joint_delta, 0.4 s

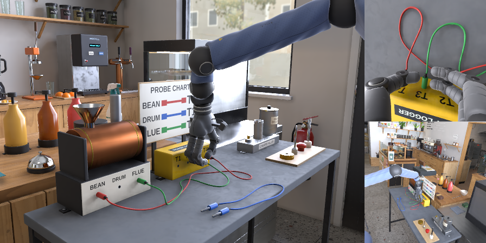R joints 122 22 -132 88 -68 20 48, 892 -216 48, 10 -17 -98, -22 96 -18, 21, tips 0 -22 159, 15 21 160, -15 21 160. Torso joints 565. Base. Camera 87 552 397, 76 -63 -19, -64 -77 1

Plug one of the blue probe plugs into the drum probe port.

R540537524597518505419499t500499500i500500500m500500499 B500500500
